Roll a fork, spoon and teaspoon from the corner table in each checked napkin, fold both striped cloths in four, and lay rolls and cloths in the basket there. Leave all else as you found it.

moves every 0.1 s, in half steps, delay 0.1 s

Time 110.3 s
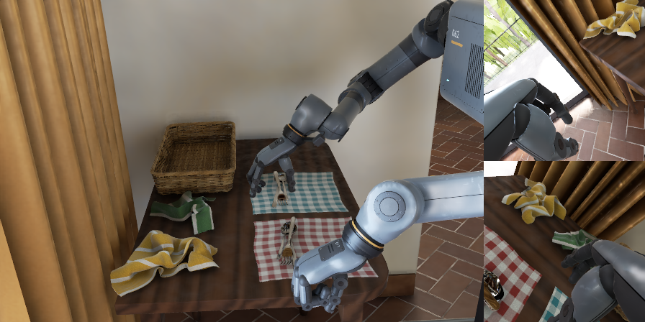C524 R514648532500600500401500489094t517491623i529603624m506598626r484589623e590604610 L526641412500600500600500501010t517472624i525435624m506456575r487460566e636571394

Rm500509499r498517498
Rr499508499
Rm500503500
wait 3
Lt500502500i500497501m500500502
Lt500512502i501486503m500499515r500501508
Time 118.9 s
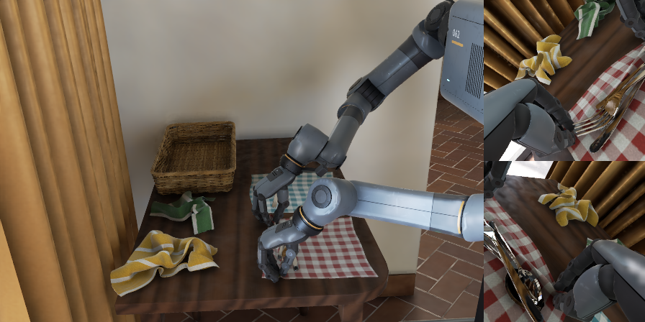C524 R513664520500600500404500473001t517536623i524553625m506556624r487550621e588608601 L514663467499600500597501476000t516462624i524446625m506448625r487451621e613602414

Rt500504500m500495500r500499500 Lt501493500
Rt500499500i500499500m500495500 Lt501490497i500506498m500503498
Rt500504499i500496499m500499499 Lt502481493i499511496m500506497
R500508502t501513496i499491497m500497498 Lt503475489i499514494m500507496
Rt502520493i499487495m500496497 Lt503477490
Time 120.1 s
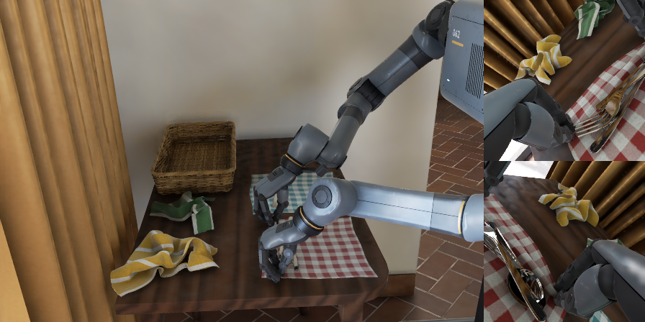C524 R513664519500600500404500473000t516538624i524551625m506551625r487547621e588608601 L514663467499600500597501476000t516457624i524449625m506452625r487452621e613602414

L496490496
L496490498500500498500
hold
hold
Lt501501500i500500499m500497500r500496500
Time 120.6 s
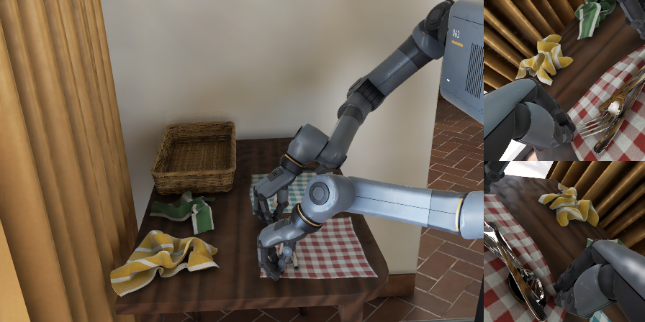C524 R513664519500600500404500473000t516539624i524551625m506551625r487547621e588608601 L514661466502600500597498476000t516457624i524449625m506452625r487452621e612601414

hold
hold
Lt501494498i500504499m500500499
L498502498
Lt500497499i500503499m500499500
L498500500m500500501
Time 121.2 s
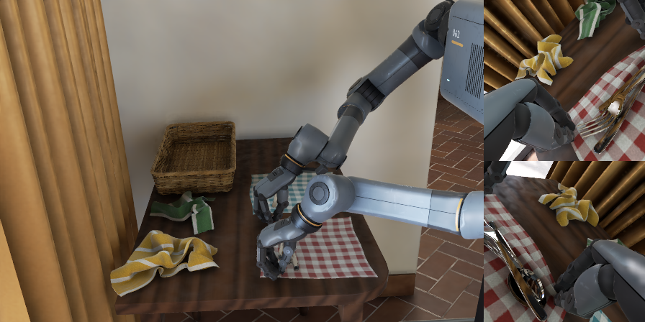C524 R513664519500600500404500473000t516539624i524551625m506551625r487547621e588608601 L513661466501600500597498476000t517458624i524447625m506449624r487448621e612601414

hold
Li500502499m500501500
Lt500498499
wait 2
L496502500500500498500t500497499
L492502501500500496500t500501499i500498500m500496500r500496500
L492500503t500511500i501488501m500487500r499492500
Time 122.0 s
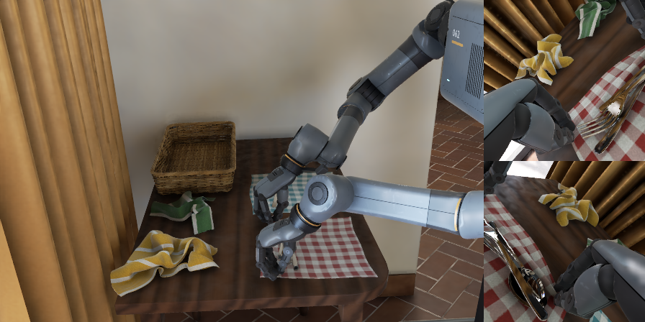C524 R513664519500600500404500473000t516539624i524551625m506551625r487547621e588608601 L513661466502600500597498476000t516458623i524447625m506450625r487448621e611601414

L492500503500500496500t500518500i502483500m500483500r498482500
L492502501498500496500t500518501i502484500m500488500r499487500
L492500501498500496500m500489500r499491500
L494500501r499494500
L492500501500500498500m500496500
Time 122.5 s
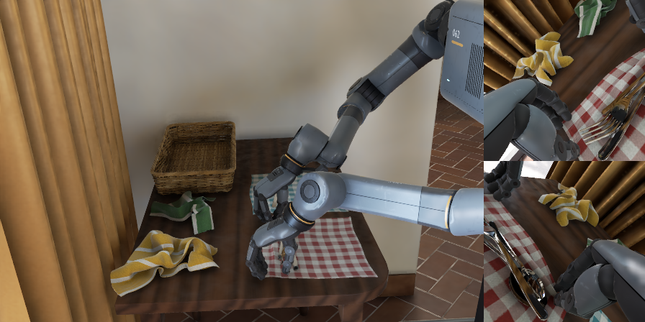C524 R513664519500600500404500473000t516539624i524551625m506551625r487547621e588608601 L511661467506600498597494476033t516478624i526428625m506429624r485430621e608601415

L494502501500500498500r500498500
hold
hold
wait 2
L500504500
L500506500
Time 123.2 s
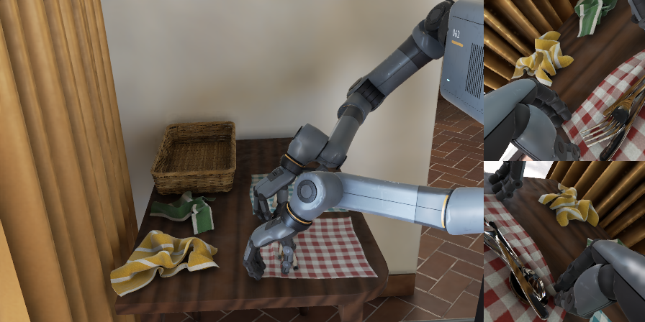C524 R513664519500600500404500473000t516539624i524551625m506551625r487547621e588608601 L510662467506600498597493476035t516479624i526428625m506428624r485428621e607601416

L498508500
L498508500
L498508500
L500510500
hold
